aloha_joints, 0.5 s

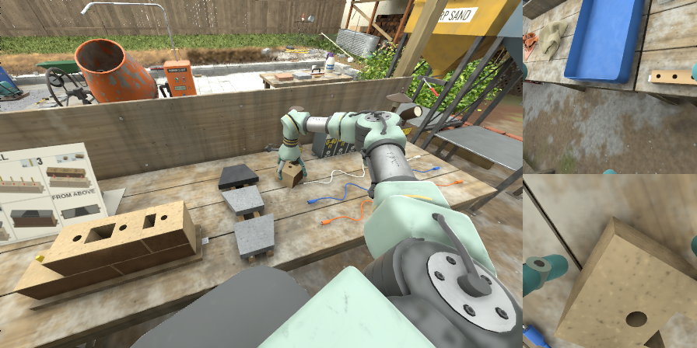R joints 94 56 -110 71 -108 89 -121, 533 -469 860, 0 0 -100, 29 -96 0, 125, tips 0 -48 146, 71 41 147, -71 41 147. L joints 118 -5 80 131 83 104 118, 372 571 1167, 67 47 -57, 37 -88 -29, 142, tips 0 82 146, 71 -41 147, -71 -41 147. Torso joints 331. Base. Head -33 41. Camera 88 -39 1375, 63 -41 -66, -55 -84 0
[2.068, -0.080, 1.388, 2.288, 1.454, 1.811, 2.059, 1.00, 0.000, 0.082, 0.146, 0.071, -0.041, 0.147, -0.071, -0.041, 0.147, 1.643, 0.983, -1.927, 1.234, -1.890, 1.562, -2.104, 0.88, 0.000, -0.048, 0.146, 0.071, 0.041, 0.147, -0.071, 0.041, 0.147, 0.331, 0.000, 0.000, 0.000, -0.576, 0.719]

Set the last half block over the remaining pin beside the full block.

[2.068, -0.080, 1.388, 2.289, 1.454, 1.811, 2.059, 1.00, 0.000, 0.083, 0.146, 0.070, -0.041, 0.147, -0.071, -0.041, 0.147, 1.632, 0.981, -1.924, 1.232, -1.888, 1.550, -2.100, 0.89, 0.000, -0.062, 0.147, 0.067, 0.039, 0.147, -0.067, 0.039, 0.147, 0.331, 0.000, 0.000, 0.000, -0.575, 0.719]
